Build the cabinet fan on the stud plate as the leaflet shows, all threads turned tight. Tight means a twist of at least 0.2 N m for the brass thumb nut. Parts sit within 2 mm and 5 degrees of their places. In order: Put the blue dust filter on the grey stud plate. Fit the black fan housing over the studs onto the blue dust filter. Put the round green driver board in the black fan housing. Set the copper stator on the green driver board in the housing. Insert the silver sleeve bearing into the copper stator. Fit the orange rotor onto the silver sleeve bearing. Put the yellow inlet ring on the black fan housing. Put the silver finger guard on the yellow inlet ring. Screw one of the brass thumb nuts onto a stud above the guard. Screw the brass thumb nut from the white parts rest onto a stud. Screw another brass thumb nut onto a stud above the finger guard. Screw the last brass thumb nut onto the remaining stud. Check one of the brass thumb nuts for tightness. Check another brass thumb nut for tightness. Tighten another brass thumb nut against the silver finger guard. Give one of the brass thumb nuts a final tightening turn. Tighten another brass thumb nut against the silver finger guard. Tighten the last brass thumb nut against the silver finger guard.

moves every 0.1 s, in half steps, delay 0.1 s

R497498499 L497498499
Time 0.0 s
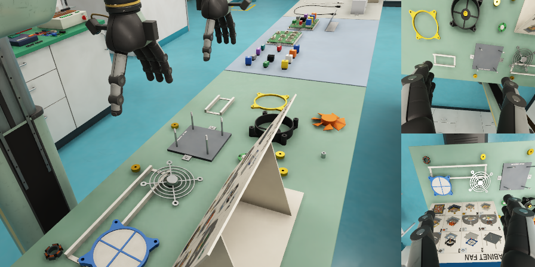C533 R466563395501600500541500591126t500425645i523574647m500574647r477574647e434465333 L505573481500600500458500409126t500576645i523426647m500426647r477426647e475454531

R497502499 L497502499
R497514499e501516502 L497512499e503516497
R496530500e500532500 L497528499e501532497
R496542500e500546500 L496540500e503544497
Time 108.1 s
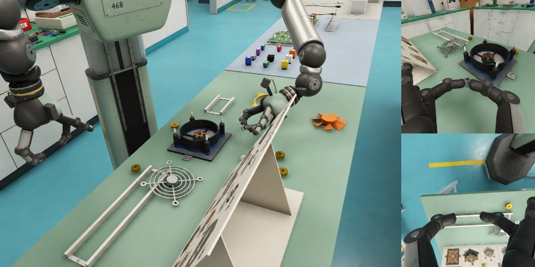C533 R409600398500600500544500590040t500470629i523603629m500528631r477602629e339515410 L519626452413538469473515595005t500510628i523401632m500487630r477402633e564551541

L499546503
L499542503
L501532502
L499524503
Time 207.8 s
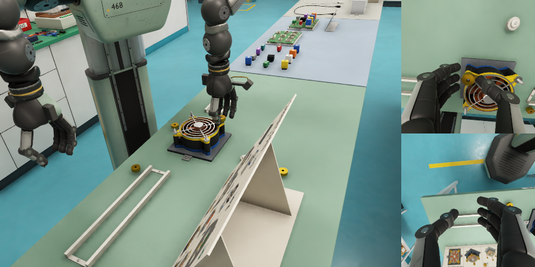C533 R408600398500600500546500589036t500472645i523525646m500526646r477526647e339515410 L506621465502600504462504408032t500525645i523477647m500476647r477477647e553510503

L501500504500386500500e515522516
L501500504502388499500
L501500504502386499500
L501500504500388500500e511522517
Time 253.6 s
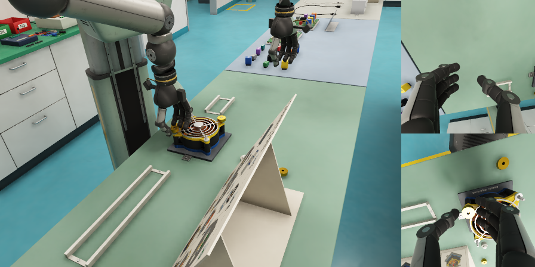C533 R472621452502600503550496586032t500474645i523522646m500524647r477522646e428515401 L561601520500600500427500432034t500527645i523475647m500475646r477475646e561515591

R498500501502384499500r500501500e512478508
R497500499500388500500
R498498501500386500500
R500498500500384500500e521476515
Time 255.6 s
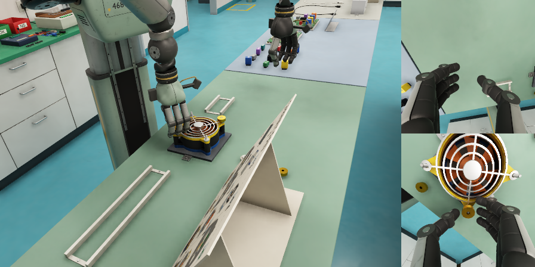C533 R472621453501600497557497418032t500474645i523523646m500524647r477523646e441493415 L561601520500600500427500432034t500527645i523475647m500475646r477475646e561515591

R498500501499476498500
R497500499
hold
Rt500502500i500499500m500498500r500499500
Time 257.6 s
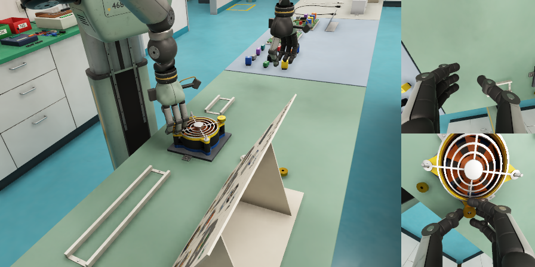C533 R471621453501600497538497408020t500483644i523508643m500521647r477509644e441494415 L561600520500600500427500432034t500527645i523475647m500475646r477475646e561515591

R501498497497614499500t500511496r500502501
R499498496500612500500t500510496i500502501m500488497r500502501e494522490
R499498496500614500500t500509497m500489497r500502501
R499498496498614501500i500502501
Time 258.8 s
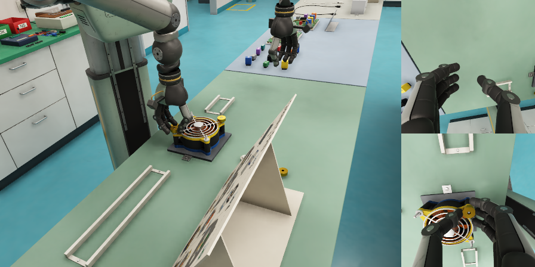C533 R472621452497600502416496554020t500482645i523512645m500520647r477514645e433509404 L561601520500600500427500432034t500527645i523475647m500475646r477475646e561515591

R494498500498614501500r500498500
R494498502500612500500
R494500502500614500500r500499500e485520491
R494500502500612500500t500509497m500490497
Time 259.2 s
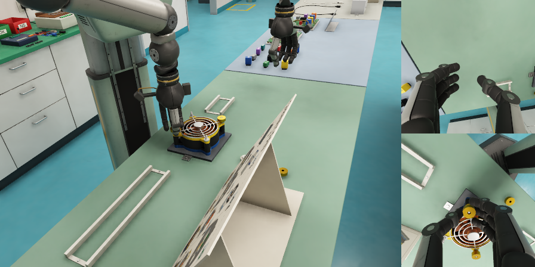C533 R472621452500600504485496599020t500482645i523511645m500520647r477512645e429514401 L561601520500600500427500432034t500527645i523475647m500475646r477475646e561515591

R495498504498614501500t500507497i500501500m500491497r500501500
R497498503500614500500t500506498r500502501
R497500503500612500500t500505498i500502501m500492498e497514497
R497500503500614500500t500506498m500491498
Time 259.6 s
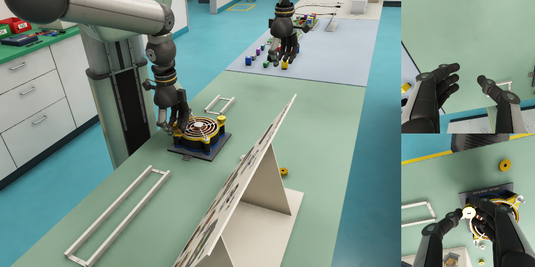C533 R472621452503600503564496577020t500482645i523511645m500520647r477513645e426519400 L561601520500600500427500432034t500527645i523475647m500475646r477475646e561516591

R499500503498612501500i500501500m500491497
R499498503500612500500
R499498503500612500500e514492507 Le501500497
R499500503500606500500e520480511
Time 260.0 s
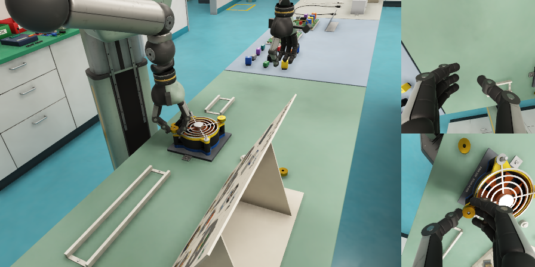C533 R472621452503600500600497504021t500481645i523512645m500520647r477514646e426522400 L561601520500600500427500432034t500527645i523475647m500475646r477475646e561515591

R499498503498566501500t500508497
R498498501500526500500i500499500r500500499
Rt500509497m500491497
hold
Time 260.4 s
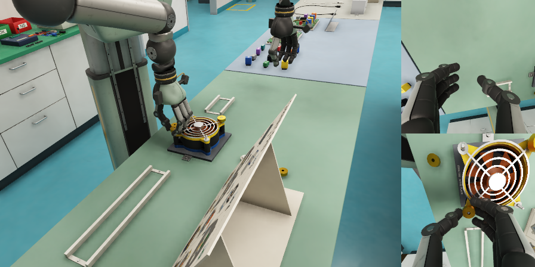C533 R472621453503600498589497454020t500481645i523513645m500520647r477514646e429520401 L561601520500600500427500432034t500527645i523475647m500475646r477475646e561515591

Rt500507498m500493498
R500500500499496498500t500502499m500497499
R500500500499490498500t500499500i500501500m500501500
R498498501500482500500r500501500
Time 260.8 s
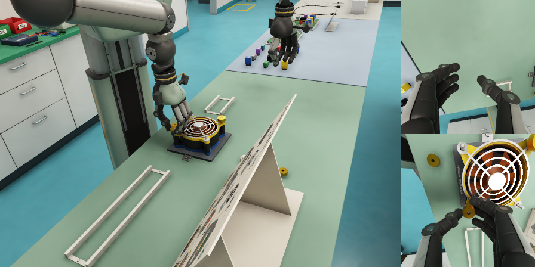C533 R472621452503600498589496455021t500481645i523512645m500520647r477514645e429520401 L561600520500600500427500432034t500527645i523475647m500475646r477475646e561515591

R497498499500466500500t500499500i500502500m500501500r500502501
R497500499500434500500i500502500m500501500
R497500499500404500500t500497500i500504500m500503500r500504500e497484499
R497498499502390499500t500494500i500508501m500505500r500507501
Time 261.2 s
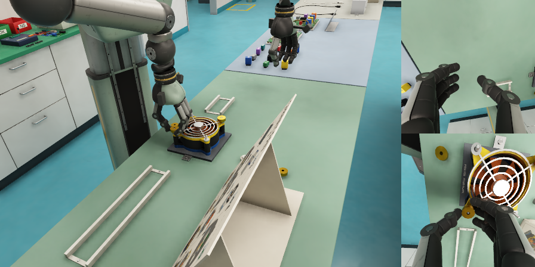C533 R472621452503600499598496482024t500479645i523513645m500521647r477515646e428519401 L561601520500600500427500432034t500527645i523475647m500475646r477475646e561515591

R497498499502386499500t500494499i500508501m500503500
R497500499500384500500t500496499i500507501m500501499r500505501e503480503
R497498499499386498500t500499499r500503500
R498498501502388499500r500502500
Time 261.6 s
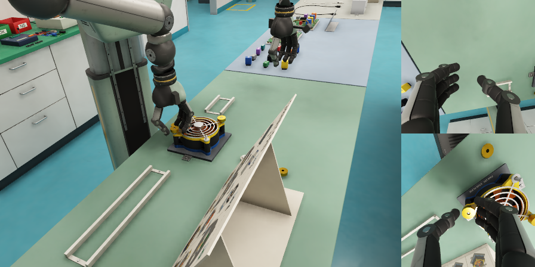C533 R472621452503600502579497562033t500474645i523521646m500524647r477521646e428515401 L561601520500600500427500432034t500527645i523475647m500475646r477475646e561515591

R498498501502386499500t500501500e510480509
R498500501502386499500
R498498501500388500500
R498498501500388500500e519478514
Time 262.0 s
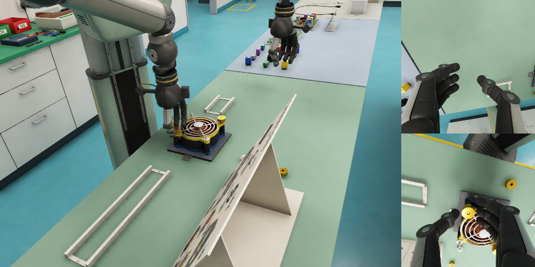C533 R472621452501600504506496600032t500474645i523523646m500524646r477523646e430511402 L561600520500600500427500432034t500527645i523475647m500475646r477475646e561515591

R498500501502388499500
R500498500502386499500e519476516
R498498501501384497500
R498498501501386497500e522474521
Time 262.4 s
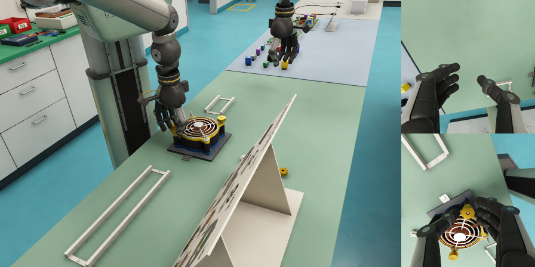C533 R472621452497600503430496571032t500475645i523523646m500524646r477523646e434506405 L561600520500600500427500432034t500527645i523475647m500475646r477475646e561515591

R496500501500388500500
R498498501500388500500
R498498501502386499500e520478522
R496498501502384499500
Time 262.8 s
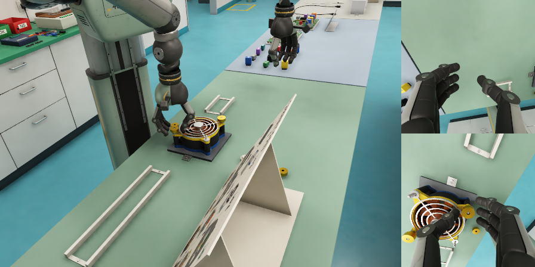C533 R472621452496600500400496495032t500475645i523523646m500524646r477523646e438501410 L561601520500600500427500432034t500527645i523475647m500475646r477475646e561515591

R496498500501388497500
R496500500501388497500
R496500501500386500500e503498501
R496498501500388500500
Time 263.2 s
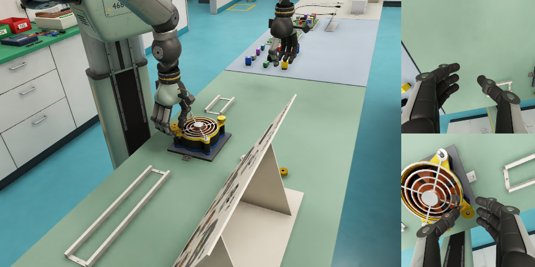C533 R472621452498600498439497421032t500475645i523523646m500524646r477523646e441496413 L561601520500600500427500432034t500527645i523475647m500475646r477475646e561515591

R496498501502388499500e497502497
R497498499502386499500e493504494
R496500500500388500500
R496500500499388498500
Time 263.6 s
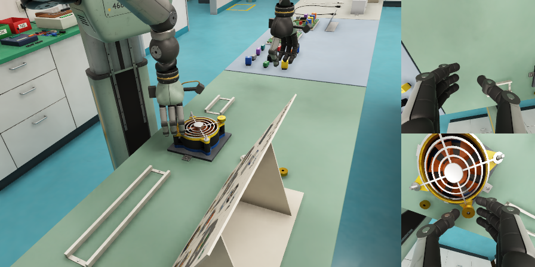C533 R472621453500600497519497402032t500475645i523523646m500524646r477523646e440496413 L561601520500600500427500432034t500527645i523475647m500475646r477475646e561515591

R496498500502394499500
R496498501502434499500
hold
R497500499500496500500
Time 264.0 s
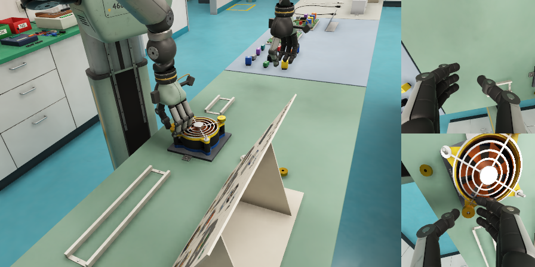C533 R472621453503600498578496437032t500475645i523523646m500524646r477523646e440494414 L561601520500600500427500432034t500527645i523475647m500475646r477475646e561515591

hold
hold
Rt500501500i500499500m500499500r500499500
Rt500504500i500496500m500496500r500496500
hold
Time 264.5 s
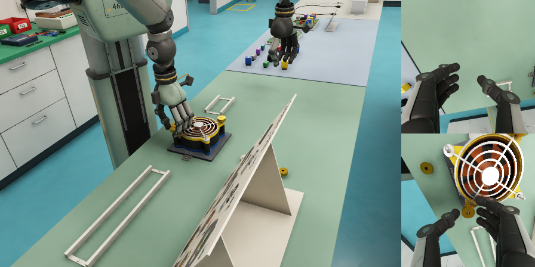C533 R472621452503600498579497439031t500475645i523523646m500524646r477523646e440494414 L561601520500600500427500432034t500527645i523475647m500475646r477475646e561515591

Rt500504500i500496500m500496500r500496500
R498498501t500504500i500496500m500496500r500496500
Rt500504500i500496500m500499500r500496500
Ri500499500m500499500r500499500
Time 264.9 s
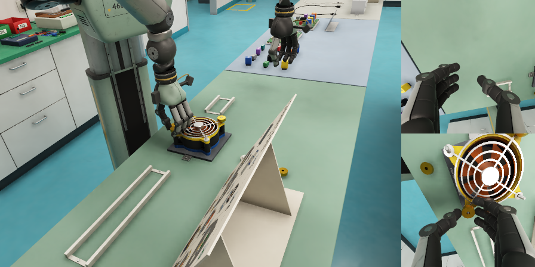C533 R472621452503600498579497439024t500479645i523518646m500520647r477518646e440494414 L561601520500600500427500432034t500527645i523475647m500475646r477475646e561515591

Rt500510496i500496498m500494498r500496498
Rt500517492i500493497m500490496r500493497
Rt500519491i500492497m500488496r500492497
R500498500500504500500t500519492i500493498m500487496r500493498
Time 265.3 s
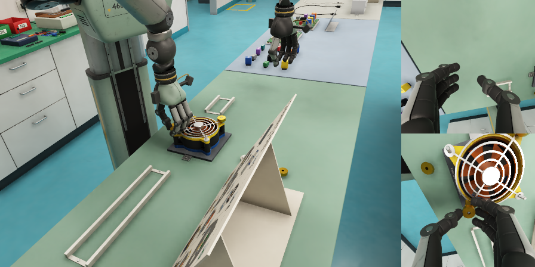C533 R471621453502600498579497439021t500482644i523512644m500520646r477512644e440494414 L561601520500600500427500432034t500527645i523475647m500475646r477475646e561515591

R500498500500520500500t500517493m500486496
R501498497499542498500t500517493m500485495
R501498497497572499500m500484495e504508499
R504498499498600501500t500516494
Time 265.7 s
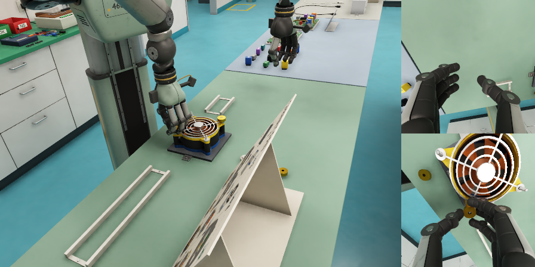C533 R471621453502600497564497423019t500484643i523507643m500521647r477507643e440495413 L561600520500600500427500432034t500527645i523475647m500475646r477475646e561515591

R503498497500612500500t500514494
R503498497499614498500t500514495i500500501m500486496r500501501
R500498496498616501500t500513495i500501501e496520491
R500498496498614501500t500512496m500487496
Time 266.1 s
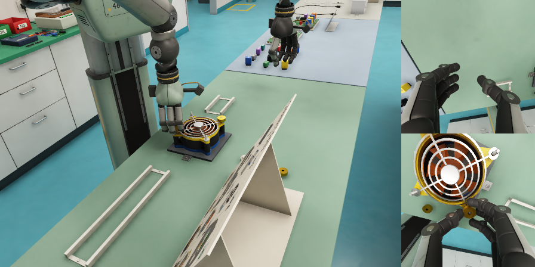C533 R472621453499600497487497401019t500484644i523507643m500520647r477508643e440499411 L561601520500600500427500432034t500527645i523475647m500475646r477475646e561515591

R499498496498616501500t500511496i500502501r500501501
R498498494498614501500t500510496m500488496r500502500
R496500495498614501500t500509497i500502501m500489497r500502501e488520486
R496498495498614501500t500508497i500502501r500502501
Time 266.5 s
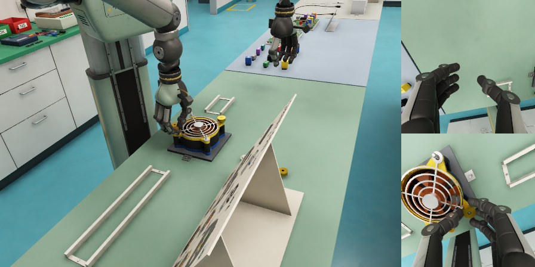C533 R472621453497600499418496443019t500483644i523509644m500520647r477509644e438504409 L561601520500600500427500432034t500527645i523475647m500475646r477475646e561515591

R494498496498616501500t500507497m500490497
R495500498498614501500i500502500r500501500
R495500498498616501500t500507498m500491497r500501500e482522483
R495498498500616500500
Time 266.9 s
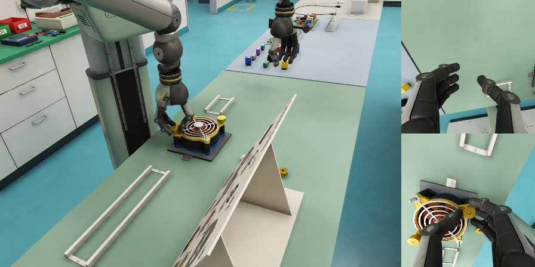C533 R472621452496600501403496524020t500483644i523511645m500520647r477511645e434509405 L561601520500600500427500432034t500527645i523475647m500475646r477475646e561515591

R494500500500616500500t500508497m500490497
R494500502498614501500e484522487
R494500502498614501500t500509497i500499500m500489497r500499500
R494498502500612500500
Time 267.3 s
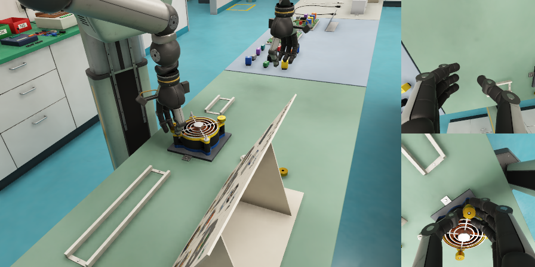C533 R472621452499600503455497589019t500483644i523511645m500520647r477511645e430514402 L561601520500600500427500432034t500527645i523475647m500475646r477475646e561515591

R494498502500614500500e486522493
R497500503500614500500
R497500503500616500500t500508497e491520495
R497498503500614500500m500490497
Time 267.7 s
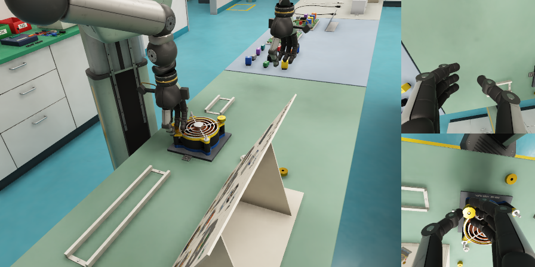C533 R472621452502600503538497593019t500483644i523510645m500520647r477510645e427518400 L561601520500600500427500432034t500527645i523475647m500475646r477475646e561516591

R497498503500612500500t500507498r500501500
R499500503500614500500i500501500e500514500 Le502500495
R499500503500612500500e513486506 Le501500493
R499500503498614501500m500491497e516488508
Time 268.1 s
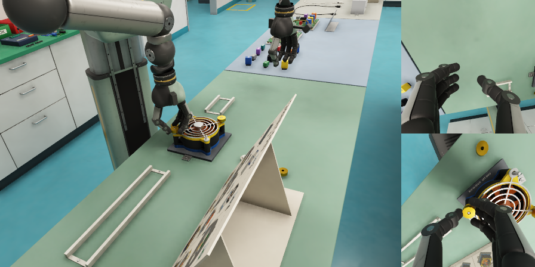C533 R471621452503600501594496533020t500482645i523511645m500519647r477511645e426522400 L561600520500600500427500432034t500527645i523475647m500475646r477475646e561516591

R499498503498614501500t500507498
R499500503499608498500e506510504
R500500500499566498500
hold
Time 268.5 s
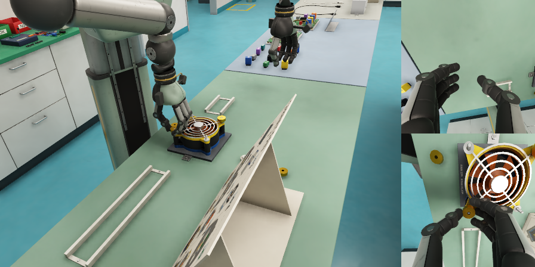C533 R472621453503600498590496457020t500482645i523511645m500519647r477511645e428521401 L561600520500600500427500432034t500527645i523475647m500475646r477475646e561516591

R500500500500504500500
hold
Rt500506498m500493498
R498498501500496500500t500502499m500498499
R498498501500490500500t500499500m500501500
